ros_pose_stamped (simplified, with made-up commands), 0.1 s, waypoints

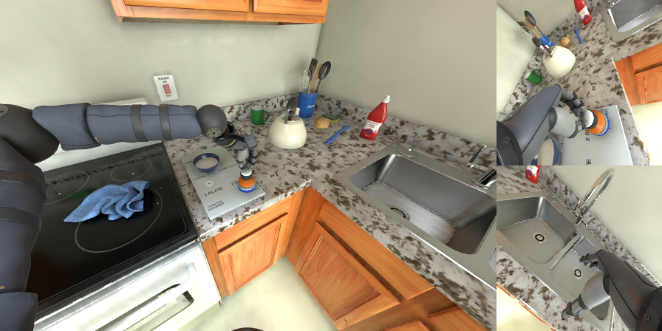R 250 -561 193, 0 0 -100, 71 -71 0, 96, tips 15 -12 123, 21 106 124, 4 106 125, -13 107 122, -28 104 102. L 562 42 97, 1 -1 -100, -82 57 -1, 10, tips 14 -34 124, 24 -59 125, 6 -58 124, -10 -40 66, -21 -39 60. Base. Head 4 39. Camera 132 6 448, 78 5 -63, 7 -100 0
right_pose: {position: {x: 0.2500, y: -0.5606, z: 0.1928}, orientation: {x: -0.924, y: -0.384, z: -0.002, w: 0.001}}
right_gripper: {position: 0.0960}
right_thumb: {thumb_x: 0.0149, thumb_y: -0.0120, thumb_z: 0.1231}
right_index: {index_x: 0.0211, index_y: 0.1056, index_z: 0.1242}
right_middle: {middle_x: 0.0040, middle_y: 0.1063, middle_z: 0.1253}
right_ring: {ring_x: -0.0125, ring_y: 0.1067, ring_z: 0.1216}
right_little: {little_x: -0.0282, little_y: 0.1044, little_z: 0.1022}
left_pose: {position: {x: 0.5615, y: 0.0417, z: 0.0971}, orientation: {x: -0.465, y: 0.885, z: -0.006, w: 0.004}}
left_gripper: {position: 0.0098}
left_thumb: {thumb_x: 0.0141, thumb_y: -0.0336, thumb_z: 0.1241}
left_index: {index_x: 0.0239, index_y: -0.0587, index_z: 0.1252}
left_middle: {middle_x: 0.0063, middle_y: -0.0581, middle_z: 0.1244}
left_ring: {ring_x: -0.0097, ring_y: -0.0401, ring_z: 0.0658}
left_little: {little_x: -0.0212, little_y: -0.0387, little_z: 0.0598}
base: {forward: 0.0000, left: 0.0000, turn_left: 0.000}
head: {pan: 0.069, tilt: 0.680}

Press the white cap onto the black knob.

right_pose: {position: {x: 0.2529, y: -0.5608, z: 0.1922}, orientation: {x: -0.922, y: -0.386, z: -0.002, w: -0.001}}
left_pose: {position: {x: 0.5613, y: 0.0427, z: 0.0784}, orientation: {x: -0.459, y: 0.888, z: 0.000, w: 0.001}}
left_gripper: {position: 0.0080}
left_thumb: {thumb_x: 0.0146, thumb_y: -0.0354, thumb_z: 0.1246}
left_index: {index_x: 0.0239, index_y: -0.0584, index_z: 0.1247}
left_middle: {middle_x: 0.0064, middle_y: -0.0586, middle_z: 0.1256}
left_ring: {ring_x: -0.0097, ring_y: -0.0401, ring_z: 0.0663}
left_little: {little_x: -0.0210, little_y: -0.0391, little_z: 0.0597}
base: {forward: 0.0002, left: 0.0000, turn_left: -0.001}
head: {pan: 0.067, tilt: 0.680}
